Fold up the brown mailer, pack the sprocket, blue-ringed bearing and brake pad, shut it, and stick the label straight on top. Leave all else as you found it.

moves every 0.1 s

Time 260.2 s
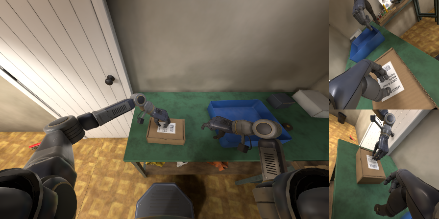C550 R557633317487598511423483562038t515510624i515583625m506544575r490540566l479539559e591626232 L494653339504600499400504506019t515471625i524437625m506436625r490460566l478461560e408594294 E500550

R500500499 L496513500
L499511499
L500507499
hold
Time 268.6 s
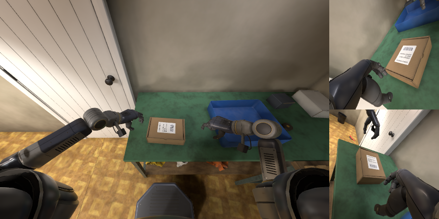C550 R557634317487598511423483562038t515510624i515583625m506544575r490540566l479539559e591626232 L456637329509599509434513426046t515484624i524422625m506422625r490460567l478461560e378589251 E500550

L461492489503521498500
L468492491503518498500
L479494492502514498500
L489497495501508499500
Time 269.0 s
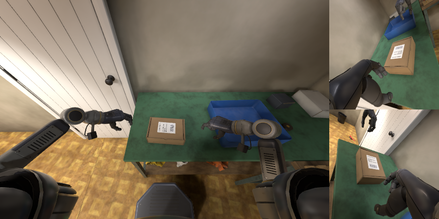C550 R557633317487598511423483562038t515510624i515583625m506544575r490540566l479539559e591626232 L443634325515598510418518446046t515484624i524422625m506422625r490460567l478461560e376587240 E500550

L496499498500504500500
hold
hold
hold
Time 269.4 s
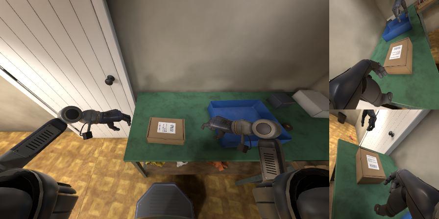C550 R557634317487598511423483562038t515510624i515583625m506544575r490540566l479539559e591626232 L441633325515598509416518449046t515484624i524422625m506422625r490460567l478461560e376587240 E500550

hold
hold
hold
hold
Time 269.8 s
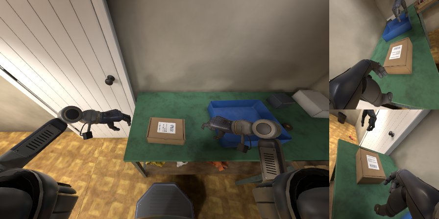C550 R557634317487598511423483562038t515510624i515583625m506544575r490540566l479539559e591626232 L442633325515598509416518449046t515484624i524422625m506422625r490460567l478461560e376587240 E500550

hold
hold
hold
hold
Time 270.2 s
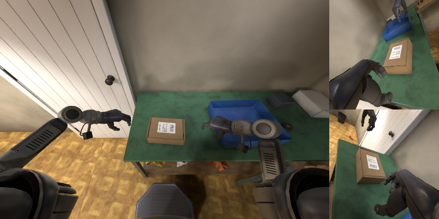C550 R557634317487598511423483562038t515510624i515583625m506544575r490540566l479539559e591626232 L442633325515598509416518449046t515484624i524422625m506422625r490460567l478461560e376587240 E500550

done
